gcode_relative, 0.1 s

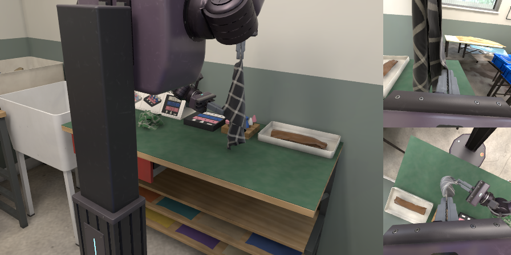R 504 -36 1216, -17 -11 -98, -54 84 0, 2. L 444 -8 1010, -7 -98 -20, -100 7 0, 2. Base. Camera -546 -568 1404, 76 53 -38, 58 -81 2

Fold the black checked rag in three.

T1 G91 G1 X1.2 Y-1.8 Z-1.8 A0.1 B-0.3 C-3.4 S0.0
T2 G91 G1 X2.4 Y5.6 Z2.8 A1.6 B-0.6 C0.0 S0.0
